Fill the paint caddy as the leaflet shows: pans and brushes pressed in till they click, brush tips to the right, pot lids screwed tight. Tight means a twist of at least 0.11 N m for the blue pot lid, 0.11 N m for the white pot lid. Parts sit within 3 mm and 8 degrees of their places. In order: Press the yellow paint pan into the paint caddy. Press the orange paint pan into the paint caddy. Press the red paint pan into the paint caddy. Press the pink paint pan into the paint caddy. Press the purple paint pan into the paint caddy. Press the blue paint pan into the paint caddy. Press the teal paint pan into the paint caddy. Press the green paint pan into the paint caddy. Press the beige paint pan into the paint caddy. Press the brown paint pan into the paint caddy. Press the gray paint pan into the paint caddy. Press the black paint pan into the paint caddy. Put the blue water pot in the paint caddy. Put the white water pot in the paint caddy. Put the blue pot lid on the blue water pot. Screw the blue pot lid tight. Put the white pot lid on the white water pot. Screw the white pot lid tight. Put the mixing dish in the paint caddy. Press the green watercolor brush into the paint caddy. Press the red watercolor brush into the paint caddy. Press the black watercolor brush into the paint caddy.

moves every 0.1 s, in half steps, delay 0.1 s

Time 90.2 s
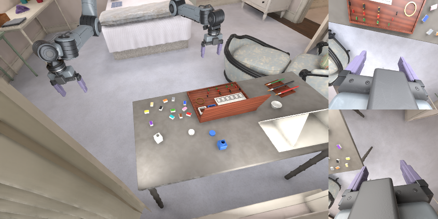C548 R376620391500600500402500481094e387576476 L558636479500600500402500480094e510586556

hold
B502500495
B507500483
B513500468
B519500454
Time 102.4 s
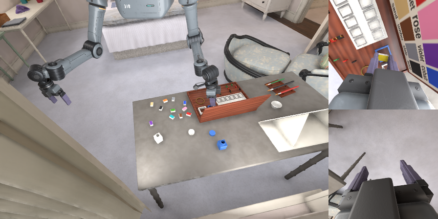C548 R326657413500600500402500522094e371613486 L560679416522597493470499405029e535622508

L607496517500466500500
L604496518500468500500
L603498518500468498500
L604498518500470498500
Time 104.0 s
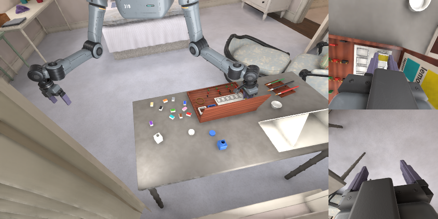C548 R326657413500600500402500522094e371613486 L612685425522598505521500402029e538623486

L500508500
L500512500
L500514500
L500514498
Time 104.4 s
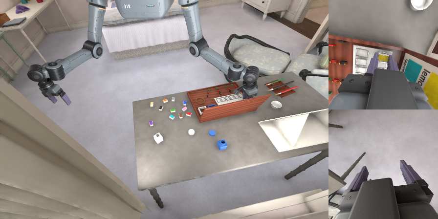C548 R326657413500600500402500522094e371613486 L612688425522598505521500402029e538623485

L500512500e501500504
hold
hold
hold
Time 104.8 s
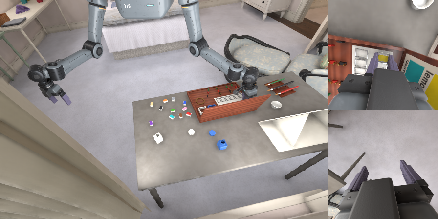C548 R326657413500600500402500522094e371613486 L612688425522598505521500402029e538623486

L500506498
L500502498500498500515
L500502498500498500509
hold
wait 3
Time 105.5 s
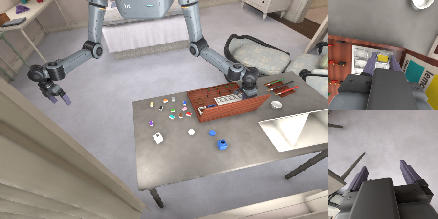C548 R326657413500600500403500522094e371613486 L612689425522598505521500402041e538623486

L500496502
L500484502
L496474501500502500500
L475468503500508500500
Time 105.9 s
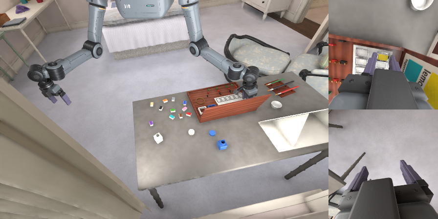C548 R326657413500600500402500522094e371613486 L612687425522598505522500402038e538623486

L445470507502512500504
L420478512502518502500
L403486514502524502500
L397494515500528502500
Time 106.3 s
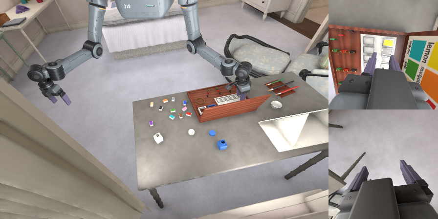C548 R326657413500600500403500522094e371613486 L598680426522598503510501401038e535624495

L395498514501530504500
L395502512501532506500
L397502511501534506500
L397502513503536507500
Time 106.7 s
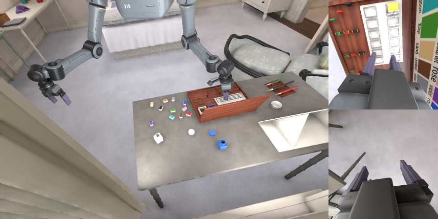C548 R326657413500600500402500522094e371613486 L575680429519598498487501401042e527623509

L397502513503536507500
L399502511503536507500
L401504512503536507500
L403504512503536507500
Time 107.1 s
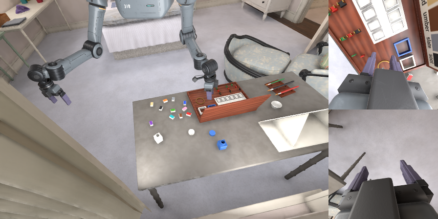C548 R326657413500600500403500522094e371613486 L552680432514599496460502409042e524620520

L401504512503536505500
L399504511503536505500
L399504511503536505500
L397504511503536505500
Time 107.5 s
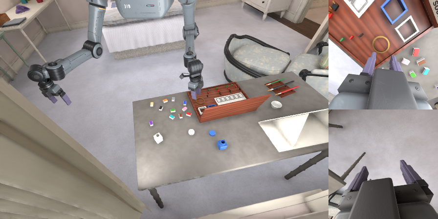C548 R326657413500600500402500522094e371613486 L530681435509599495436502423042e529617527

L396504508503534505500
L396504510505532505500
L396504510505532505500
L397506511505530505500
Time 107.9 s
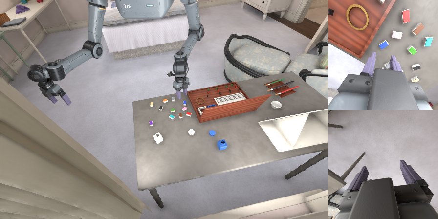C548 R326657413500600500402500522094e371613486 L507682438505600496418502442042e539617523

L401506512505526505500
L412504510505520505500
L429502507503516505500
L450502504503510505500
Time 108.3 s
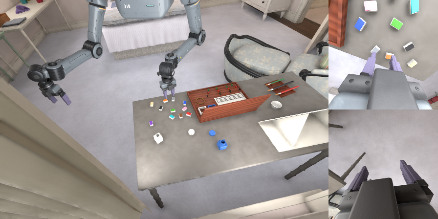C548 R326657413500600500403500522094e371613486 L487683440502600499409501459042e540620514

L471502504502504502500
L487500503
L498500500
L500500498
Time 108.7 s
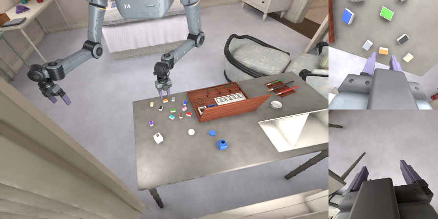C548 R326657413500600500402500522094e371613486 L481683441500600500408500462042e538621511

hold
L500504500
L500518500
L500534500
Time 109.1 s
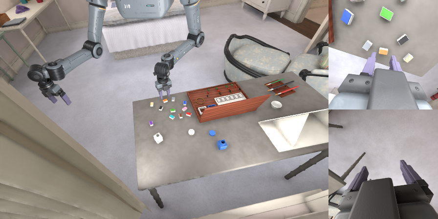C548 R326657413500600500403500522094e371613486 L481684441500600500408500462042e537621511

L498538500
L498536500
L500526498
L502516500500500500482
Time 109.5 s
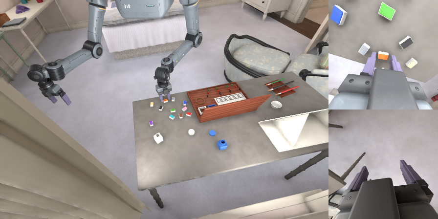C548 R326657413500600500402500522094e371613486 L481692441500600500408500461042e534621512

L500508500
L500504500
hold
hold
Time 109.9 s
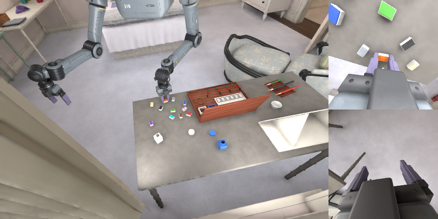C548 R326657413500600500402500522094e371613486 L481694441500600500408500461029e533622512

hold
L500502500500500500492
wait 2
L500488500500500500490
L506472499500498500500
L528462496500492500500
L553462493498486498500
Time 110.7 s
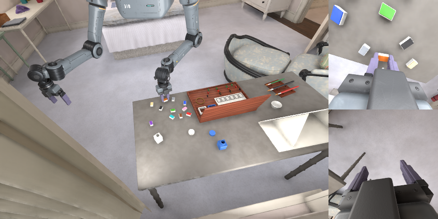C548 R326657413500600500403500522094e371613486 L481691441500600500408500461029e535621512

L578470490498480498500
L595478486499476496500
L599484484501472496500
L602488483500468498500
